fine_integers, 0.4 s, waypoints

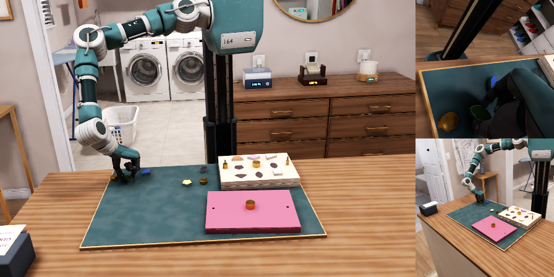R 280 -446 909, 0 0 -100, -46 89 0, 8, tips 15 31 124, 15 64 125, 6 43 71, -10 40 63, -21 40 57. Base. Camera 1405 -462 1495, -89 24 -39, 27 96 -4
28043,-44640,90876,7358,-30539,19,773,1528,3113,12437,1543,6422,12514,594,4349,7136,-992,4044,6336,-2098,3957,5684,0,0,0

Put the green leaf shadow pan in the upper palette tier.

28077,-44629,91139,7360,-30540,16,0,1626,4051,12261,1643,5559,12337,596,4355,6761,-989,4044,5943,-2093,3973,5401,-15,-7,1
